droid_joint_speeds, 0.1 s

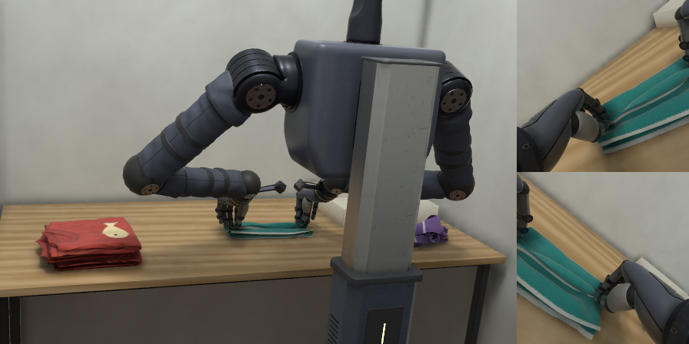R joints 23 34 -67 109 -12 -64 74, 474 -85 27, 22 7 -97, 97 6 23, 0, tips 14 37 125, 20 51 126, 4 51 126, -12 47 121, -27 49 109. L joints 29 40 -76 112 -13 -66 85, 468 116 25, 24 -5 -97, -97 0 -24, 0, tips 16 -42 122, 21 -56 125, 4 -55 125, -12 -52 121, -27 -54 109. Torso joints 760. Base. Camera -1134 630 610, 91 -32 -24, -32 -95 7

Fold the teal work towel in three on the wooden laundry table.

[0.15, -0.05, 0.02, -0.09, 0.40, -0.09, -0.19, 1.00, 0.000, 0.000, 0.000, 0.000, 0.000, 0.000, 0.000, 0.000, 0.000, 0.000, 0.000, 0.000, 0.000, 0.000, 0.000, 0.20, -0.03, -0.04, -0.08, 0.45, -0.05, -0.15, 1.00, 0.000, 0.000, 0.000, 0.000, 0.000, 0.000, 0.000, 0.000, 0.000, 0.000, 0.000, 0.000, 0.000, 0.000, 0.000, 0.000, 0.000, 0.000, 0.00]
